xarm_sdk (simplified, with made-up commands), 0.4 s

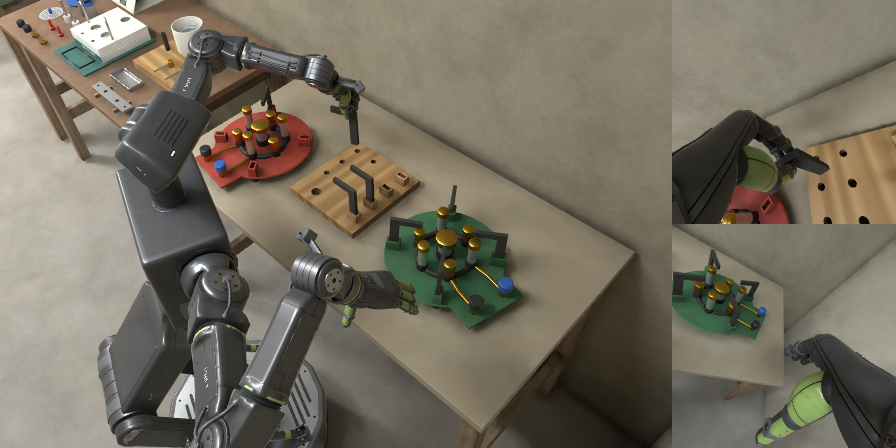R 298 -360 1154, 0 1 -100, 100 -1 0, 96, tips 15 -12 123, 21 106 124, 4 106 125, -13 107 122, -28 104 102. L 551 315 1037, 1 -1 -100, -80 -60 -1, 5, tips 15 -37 124, 24 -56 125, 6 -57 125, -10 -42 56, -22 -42 51. Base. Camera 42 -886 2082, 23 61 -76, 91 -41 -6
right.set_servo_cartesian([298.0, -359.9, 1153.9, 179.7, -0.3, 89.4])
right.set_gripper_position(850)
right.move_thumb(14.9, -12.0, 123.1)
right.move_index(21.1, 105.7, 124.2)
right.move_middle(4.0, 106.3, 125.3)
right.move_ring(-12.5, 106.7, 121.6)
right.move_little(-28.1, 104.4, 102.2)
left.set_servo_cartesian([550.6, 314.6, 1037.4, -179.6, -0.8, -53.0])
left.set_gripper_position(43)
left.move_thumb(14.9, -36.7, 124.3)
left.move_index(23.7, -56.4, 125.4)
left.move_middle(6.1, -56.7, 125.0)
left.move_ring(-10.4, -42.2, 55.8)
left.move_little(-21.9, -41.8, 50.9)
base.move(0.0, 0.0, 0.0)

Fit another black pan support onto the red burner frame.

right.set_servo_cartesian([297.7, -359.8, 1154.1, 179.7, -0.3, 89.4])
left.set_servo_cartesian([490.0, 396.1, 1038.1, -179.8, -0.5, -41.3])
left.set_gripper_position(0)
left.move_thumb(17.0, -55.2, 117.1)
left.move_index(21.7, -46.9, 121.6)
left.move_middle(5.8, -47.9, 121.2)
left.move_ring(-10.6, -42.5, 55.5)
left.move_little(-21.5, -41.7, 50.8)
base.move(-0.2, 0.0, 0.0)
